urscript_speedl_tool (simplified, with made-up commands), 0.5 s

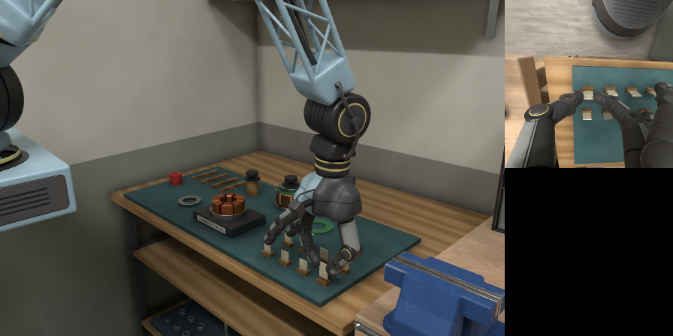R 121 434 745, -4 100 4, -67 -6 74, 15, tips 0 -21 175, 30 115 164, 0 17 177, -30 112 167. Camera 497, -1 32 95, 100 3 0

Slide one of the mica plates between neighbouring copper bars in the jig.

speedl(in_tool([-0.019, 0.181, -0.121, 0.00, -0.01, 0.22]), a=5)
rq_move(254)
set_thumb([0.000, 0.000, 0.000])
set_index([0.000, -0.024, 0.012])
set_middle([0.000, 0.000, 0.000])
set_ring([0.000, -0.002, 0.002])
